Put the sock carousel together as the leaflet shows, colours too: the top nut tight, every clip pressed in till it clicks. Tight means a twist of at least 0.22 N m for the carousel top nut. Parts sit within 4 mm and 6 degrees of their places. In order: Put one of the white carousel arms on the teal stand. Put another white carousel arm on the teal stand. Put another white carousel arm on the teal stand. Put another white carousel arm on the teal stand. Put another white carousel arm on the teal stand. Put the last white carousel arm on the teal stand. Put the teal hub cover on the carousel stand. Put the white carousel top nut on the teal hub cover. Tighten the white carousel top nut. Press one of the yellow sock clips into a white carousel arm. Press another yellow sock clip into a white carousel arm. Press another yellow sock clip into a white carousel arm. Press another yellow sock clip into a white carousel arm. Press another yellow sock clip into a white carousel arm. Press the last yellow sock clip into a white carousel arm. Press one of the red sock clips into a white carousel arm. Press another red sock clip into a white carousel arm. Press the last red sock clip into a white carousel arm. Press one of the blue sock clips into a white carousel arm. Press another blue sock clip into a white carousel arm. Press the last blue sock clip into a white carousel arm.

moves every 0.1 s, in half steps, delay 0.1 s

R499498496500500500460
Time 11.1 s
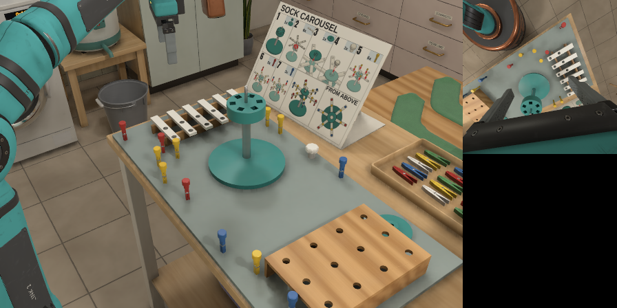C538 R461622503500600500473500596110

R506498500500500500460
R520498505500500500460
R546508517500500500460
R576524527500500500476
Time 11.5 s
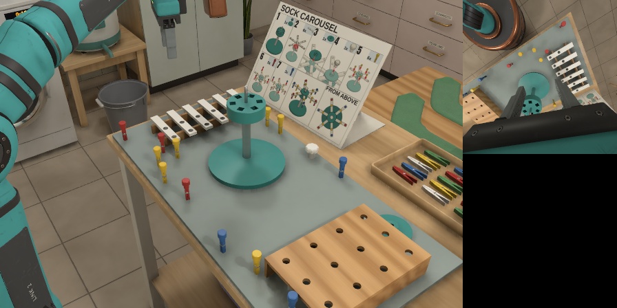C538 R464622504500600500473500596039

R604544538
R622560546
R631574550
R633582549
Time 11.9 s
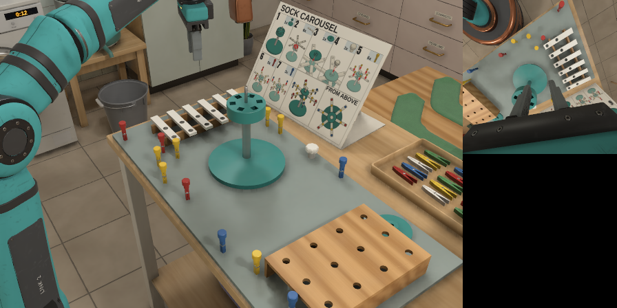C538 R479629511499600500473500596035

R631588550
R629594548
R626598547
R622604546
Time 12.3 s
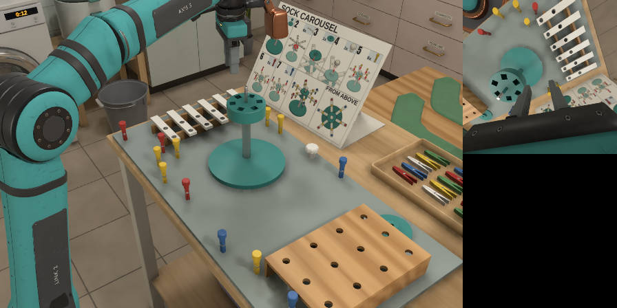C538 R500643519499600500473500596035

R619608543
R613614542
R605614538
R592614535
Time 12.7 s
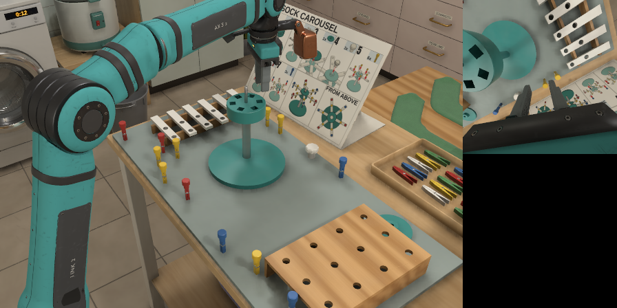C538 R518661526499600500473500596035

R569598525
R542578516
R519550507
R506524500
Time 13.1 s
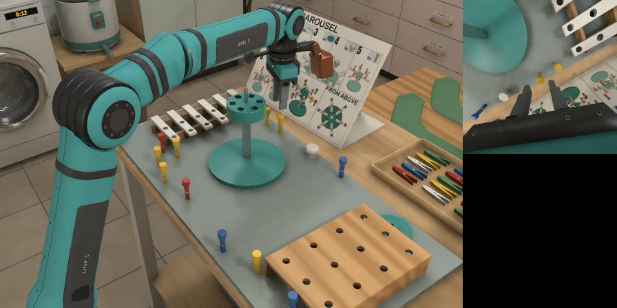C538 R529676531499600499473500596035

hold
hold
hold
hold
hold
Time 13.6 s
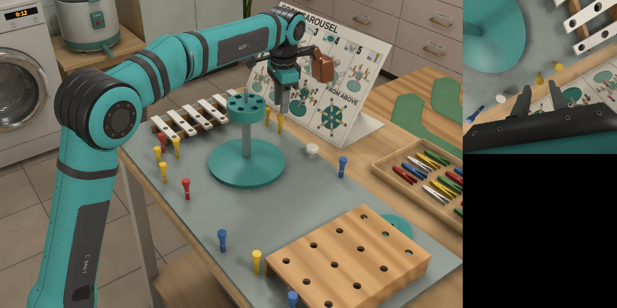C538 R530679531500600500473500596035

hold
R497496497
R497494497
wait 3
R499514496
R499530496
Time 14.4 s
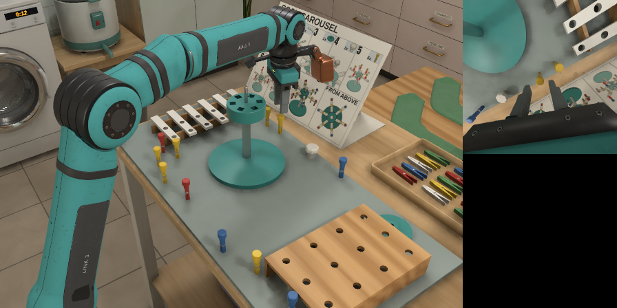C538 R530678531500600500473500596035

R499544496
R499546498502498499500
R499534498
hold
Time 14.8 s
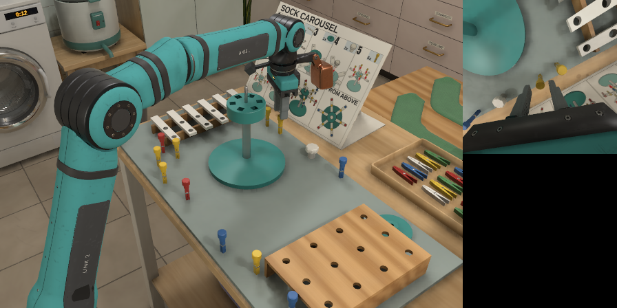C538 R530685530500600500472500596035

R499504498500500500500
hold
R499498498500500500465
hold
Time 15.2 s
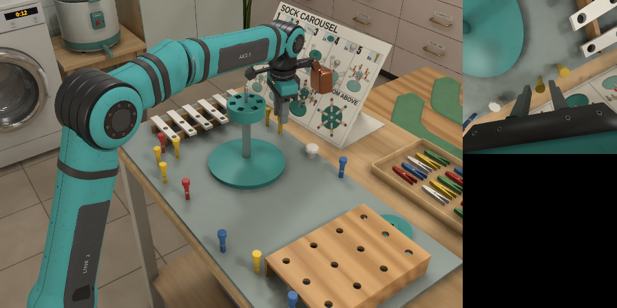C538 R530687530500600500472500596035

hold
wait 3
R499484496
R501468489500504500500
R508450461501512498500
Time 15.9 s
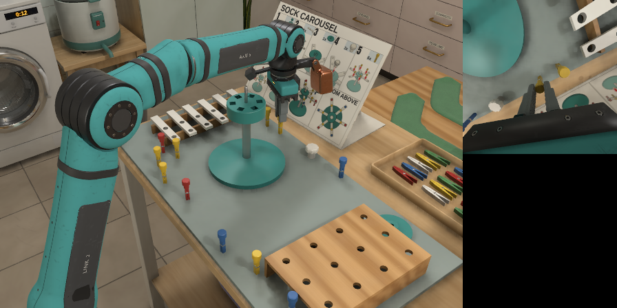C538 R530687530500600500472500596017

R519440424501520498500
R530440386501532496500
R539444361501538496500
R550458348499546496500
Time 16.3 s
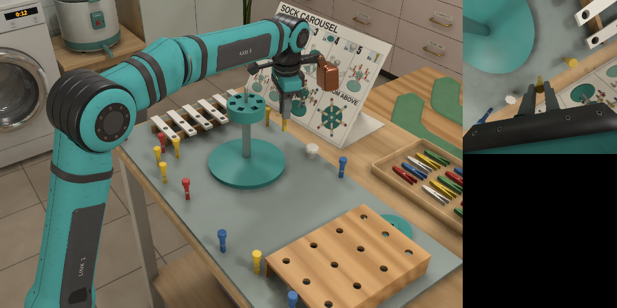C538 R533678519501600501483499599017

R559470341499548496500
R570486343498550499500
R578500344498550501500
R588512350499550502500
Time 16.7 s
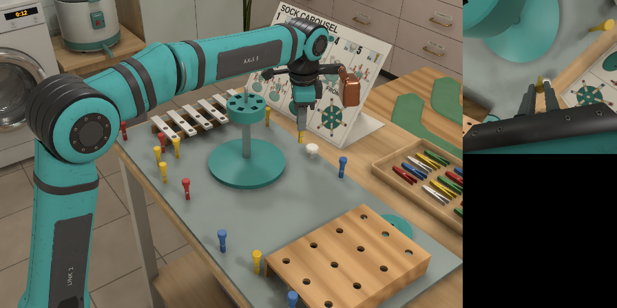C538 R543674495503600501509499600017

R597522360499550502500
R602534379501548502500
R601546405501544502500
R580552435501532502500
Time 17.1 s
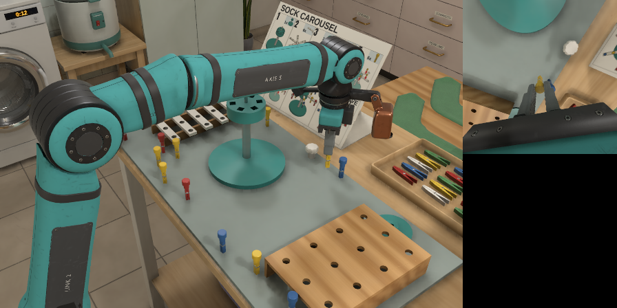C538 R556677476501600500533499595017

R552550463
R526542483498510501500
R509530494
R501518498
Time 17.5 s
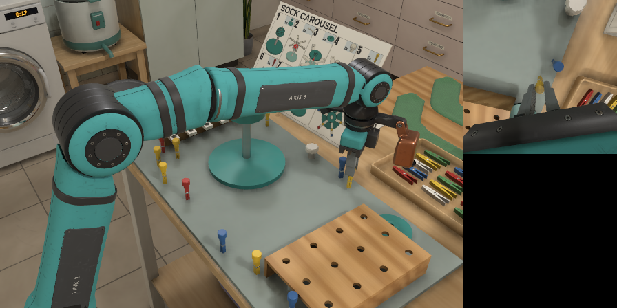C538 R567685468500600500546500589017

R499508498
hold
hold
R499500498500500500518
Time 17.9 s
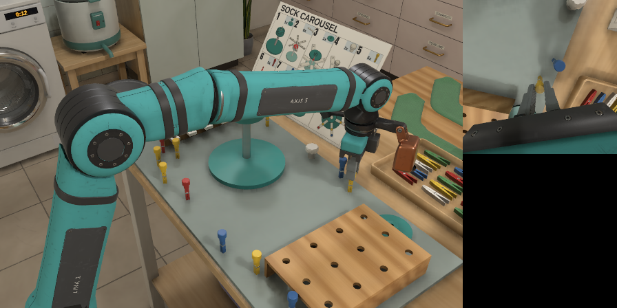C538 R567687468500600500546500589017

hold
R499500498
hold
R498490499
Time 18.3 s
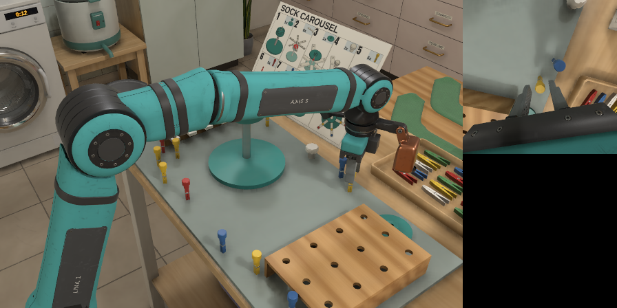C538 R567687468500600500546500589035

R498476499
R494458508
R487444522502502499500
R473446553499504498511
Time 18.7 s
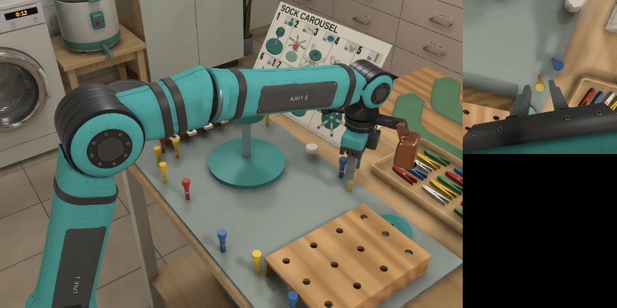C538 R567684468500600500547500589035

R453458587499508498500
R435476619499512496500
R422490635499516498500
R422506635500516500500
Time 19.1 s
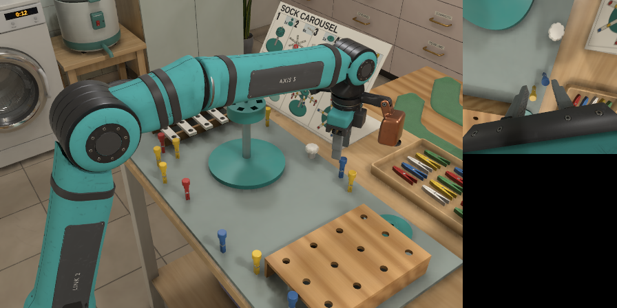C538 R559678482501600499551500586046

R432522624502516501500
R449534596503512503500
R470542560
R485534529
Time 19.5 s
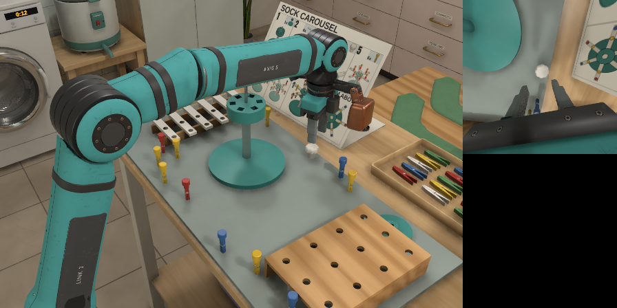C538 R549681501501600499557500582046

R494522510
hold
hold
hold
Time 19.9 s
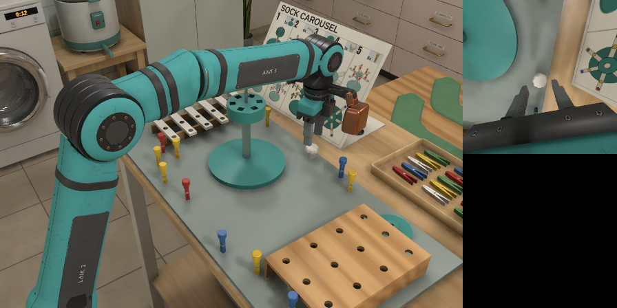C538 R548685503500600500558500581046

hold
R499512496
R499530496
R499544496
R499546496
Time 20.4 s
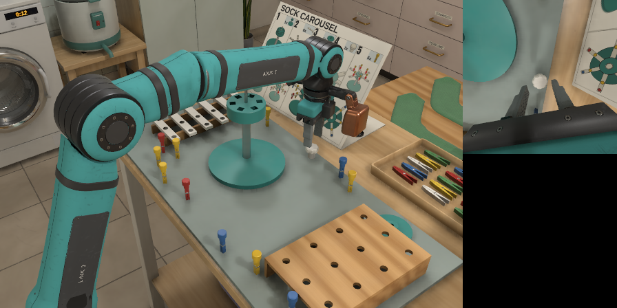C538 R548687503500600500558500581046

R499534498
hold
hold
hold
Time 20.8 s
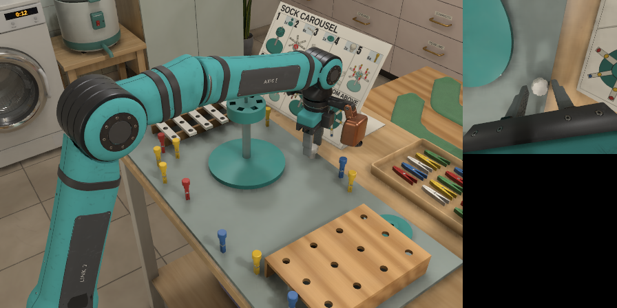C538 R548694503500600500558500581046

R497498497500500500460
R497498497500500500460
R498498499500500500460
R499496498
hold
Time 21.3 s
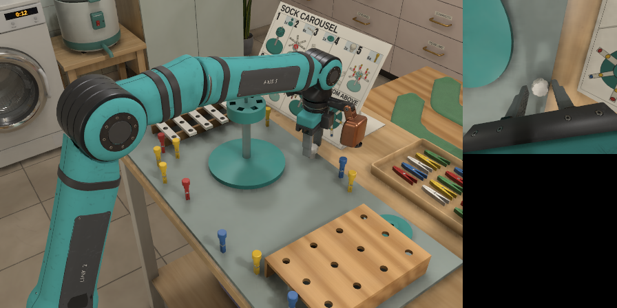C538 R548694503500600500558500581045

R499496498500500500466
hold
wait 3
R499484496
R496472493
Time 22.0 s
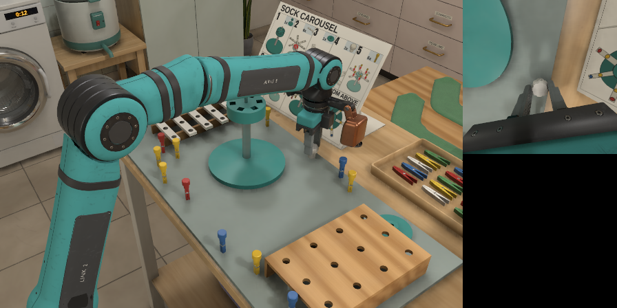C538 R548694503500600500558500581032

R486462473499498498500
R478460448
R484464411
R499468380
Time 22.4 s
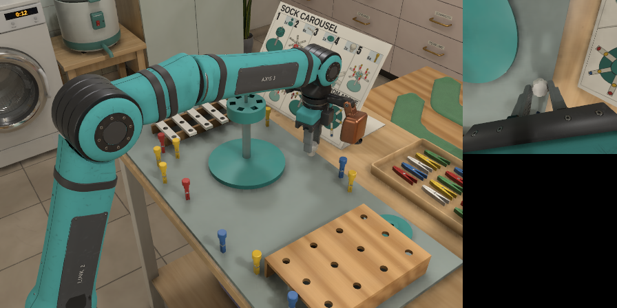C538 R547690500500600500557500582032

R514476358
R523482347
R530486343
R535496346
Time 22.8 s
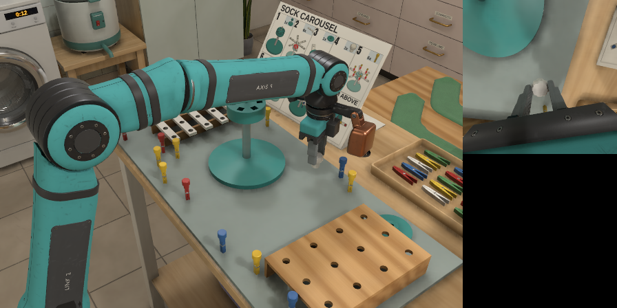C538 R548686481501600500557499582032

R542512362500502500500
R545530389
R536538426
R522540459
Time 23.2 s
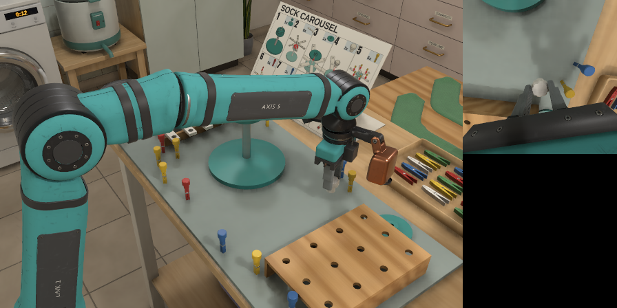C538 R555688457500600501558499582032

R509534481
R502526493
R499516498500500500500
hold
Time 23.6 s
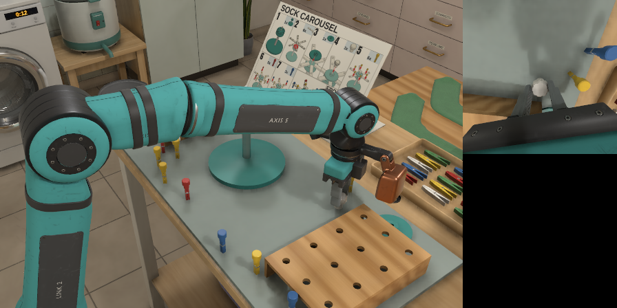C538 R557693453500600500558500581032

hold
hold
R499500498500500500514
hold
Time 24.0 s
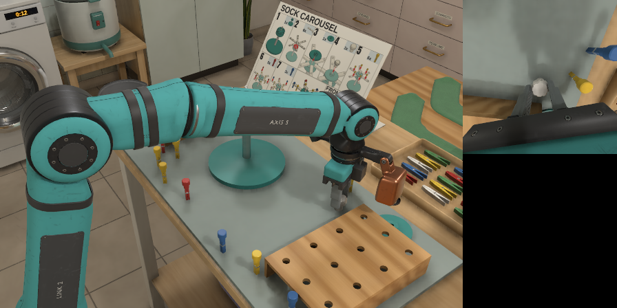C538 R558694453500600500558500581032

hold
hold
R498488501
R498474501
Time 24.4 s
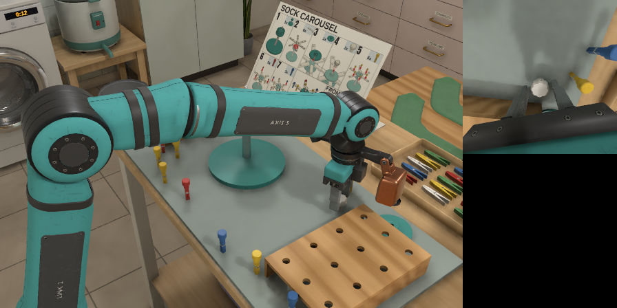C538 R558694453500600500558500581046

R491450506500500500491
R479428516500502500500
R462406537500504500500
R443390559500506500500
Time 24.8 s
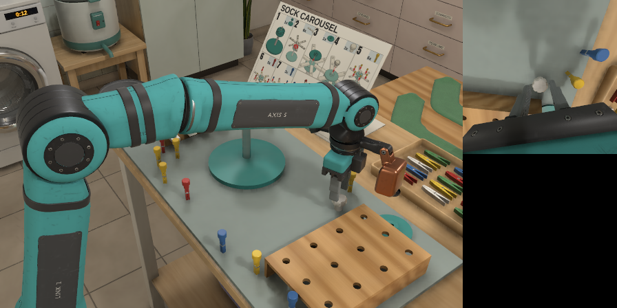C538 R556687455500600500558500581037

R431380581501508502500
R425378597502508501500
R423382608502508501500
R421386614502508501500
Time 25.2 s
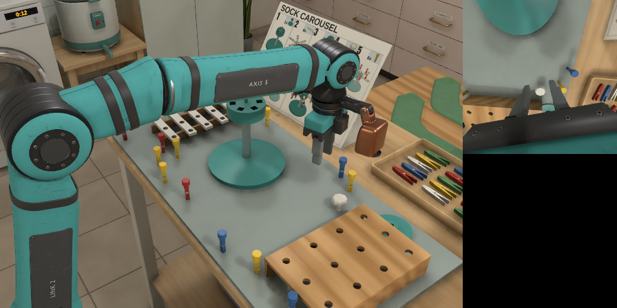C538 R546669467500600500562500579037

R419394621501510502500
R414402627501510502500
R409416630501510502500
R401430632501512502500
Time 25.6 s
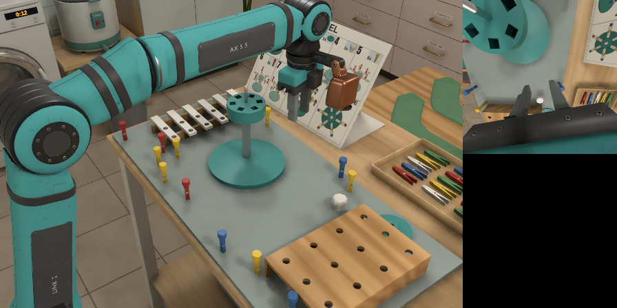C538 R532651489500600500566500575037

R393450632502512501500
R386474632502514499500
R379498628500514500500
R374522623500514500500
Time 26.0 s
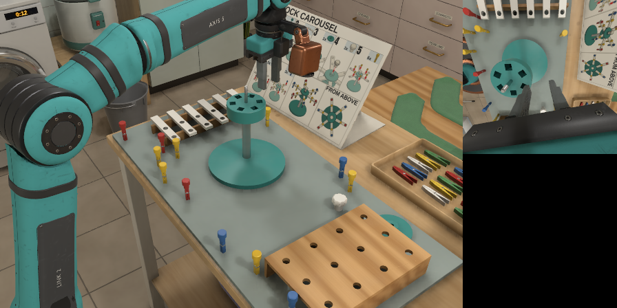C538 R517645507500600500571500571037

R372542617501514502500
R372558611501514502500
R375572604501514502500
R376580602502512501500
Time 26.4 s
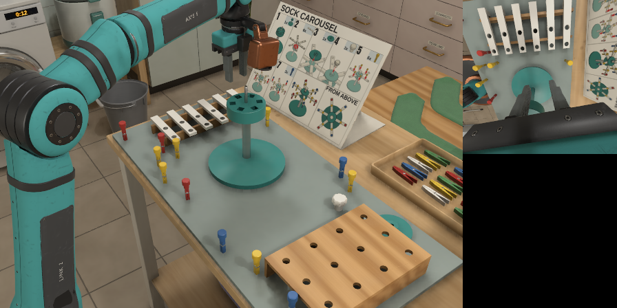C538 R497652526500600500576500565037

R377588597502512499500
R376594595502512499500
R383598589501512502500
R391598581501512502500
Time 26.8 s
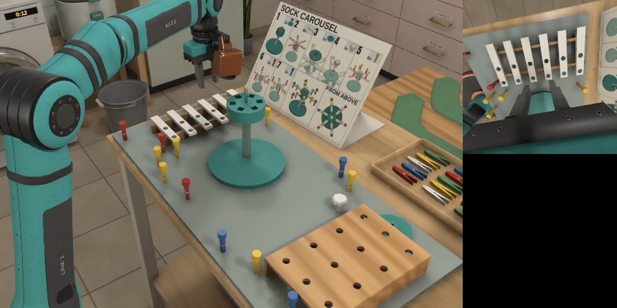C538 R478666542501600500580499560037

R412590565501510502500
R439576543
R467554523
R486530508
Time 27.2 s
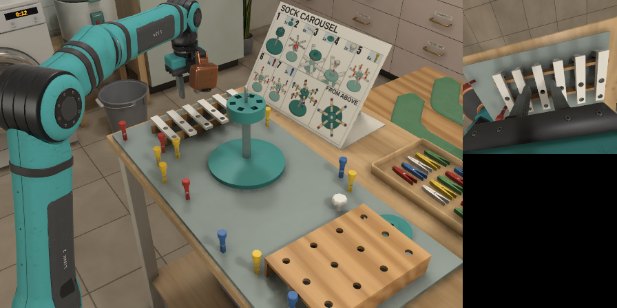C538 R465680552500600499583500556037

hold
hold
hold
hold
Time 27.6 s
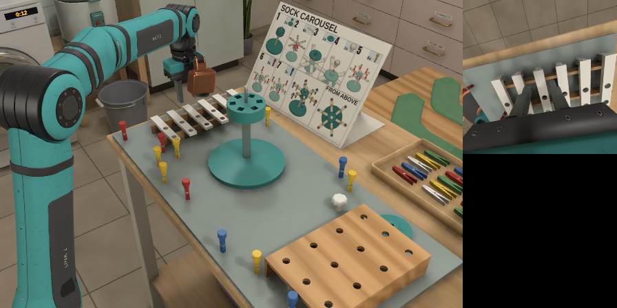C538 R464682552500600500583500555037

R499516498
R499534498
R499550498
R499552498
R499538498502500499500
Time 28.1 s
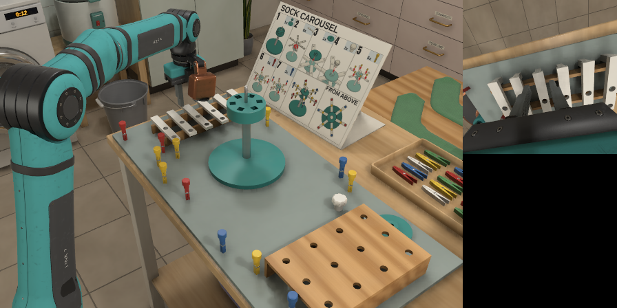C538 R464687552500600500583500556037

hold
hold
hold
hold
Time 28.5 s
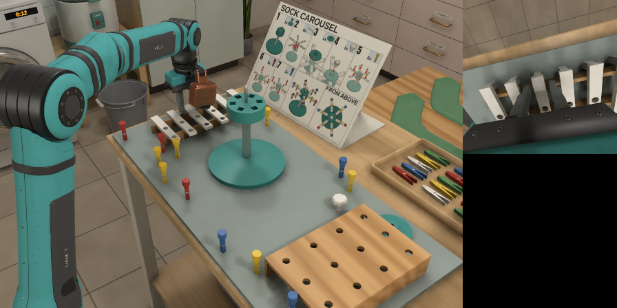C538 R464692552500600501583500556037

R498498499500500500463
hold
hold
hold
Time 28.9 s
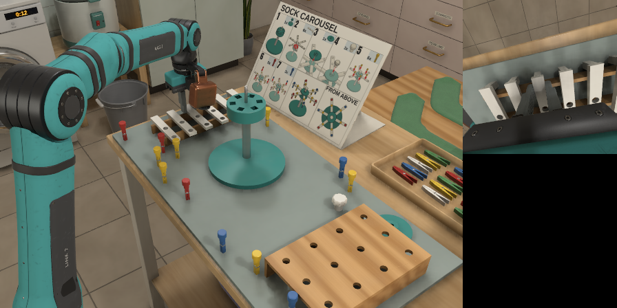C538 R464692552500600501583500555022

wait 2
R499482496
R500462494
R508426483
R517394471498500499500
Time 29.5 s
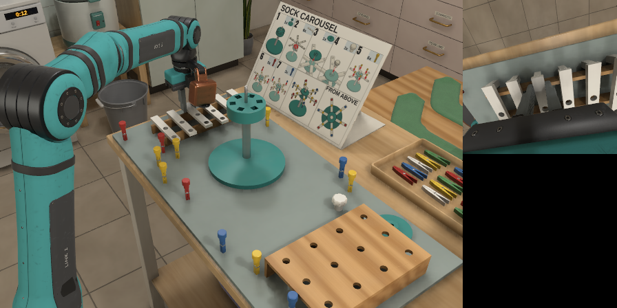C538 R464689552500600501583500556022

R531368454497500497500
R541354437495500497500
R550350424495500495500
R558352416493498496500
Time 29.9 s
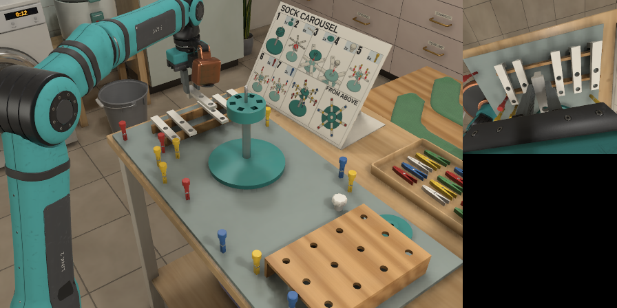C538 R469669545501600499583500556022

R562356407493498496500
R567364401493498496500
R572374392
R579384384
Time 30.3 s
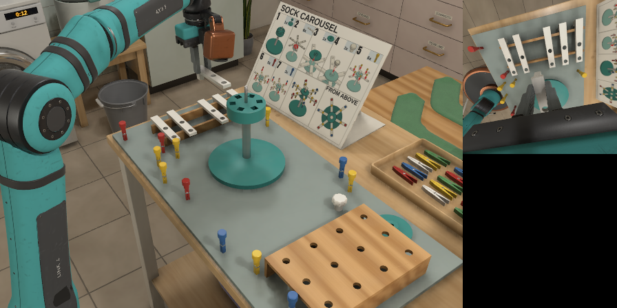C538 R479647531503600496583500556022

R586402373500500500500
R591418368502500501500
R595436361505500503500
R598456358505498503500
